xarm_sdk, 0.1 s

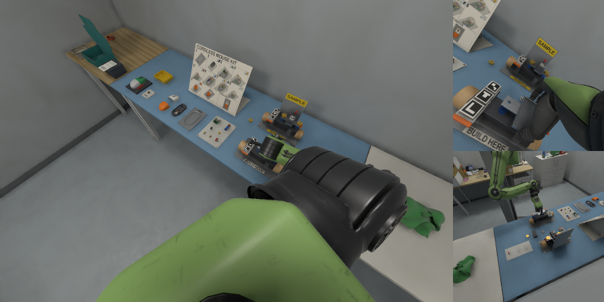R 282 -391 145, 0 -2 -100, 34 -94 1, 44, tips 15 7 125, 15 87 125, 6 45 63, -10 43 56. Base. Camera 105 -36 774, 40 -26 -88, -54 -84 0
arm.set_servo_cartesian([282.0, -391.4, 144.5, 179.2, 0.5, 19.8])
arm.set_gripper_position(394)
arm.move_thumb(15.2, 6.6, 124.6)
arm.move_index(15.0, 86.9, 125.4)
arm.move_middle(6.2, 45.2, 63.0)
arm.move_ring(-10.1, 43.3, 55.9)
base.move(0.0, 0.0, 0.0)

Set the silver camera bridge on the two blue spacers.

arm.set_servo_cartesian([280.9, -391.4, 143.9, 179.5, 0.0, 20.3])
arm.set_gripper_position(257)
arm.move_thumb(17.4, 43.7, 118.5)
arm.move_index(18.5, 51.3, 119.3)
arm.move_middle(6.2, 44.5, 62.6)
arm.move_ring(-10.1, 42.6, 55.7)
